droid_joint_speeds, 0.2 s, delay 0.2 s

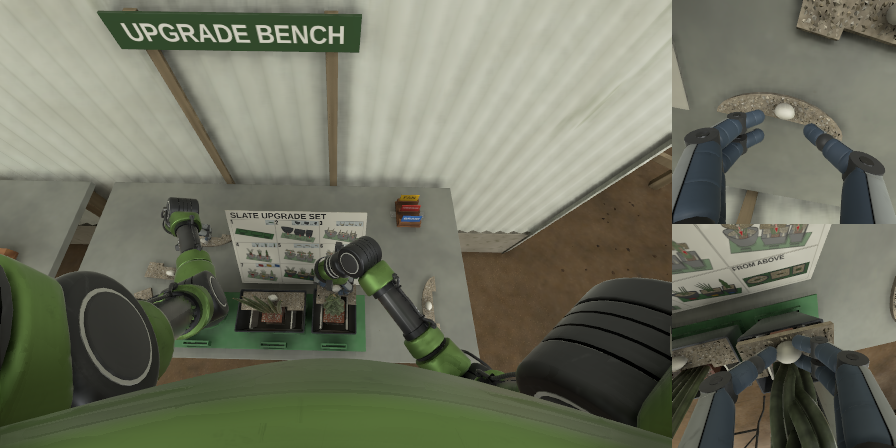R joints -38 -15 114 28 -76 136, 288 9 192, -11 -7 -99, -13 -99 8, 16, tips 0 -15 145, 12 17 146, -12 18 146. L joints 29 15 59 -36 -58 -97, 493 500 68, 11 -6 -99, -8 99 -7, 42, tips 0 30 145, 12 -29 147, -12 -29 146. Torso joints 837. Base. Camera 94 3 1021, 43 1 -90, 2 -100 0

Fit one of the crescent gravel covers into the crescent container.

[0.00, 0.00, 0.00, 0.00, 0.00, 0.00, 0.99, 0.000, 0.000, 0.000, 0.000, 0.000, 0.000, 0.000, -0.003, -0.005, 0.00, 0.00, 0.00, 0.00, 0.00, 0.00, 0.66, 0.000, 0.000, 0.000, 0.000, 0.000, 0.000, 0.000, 0.000, 0.000, 0.000, 0.000, 0.000, 0.00]
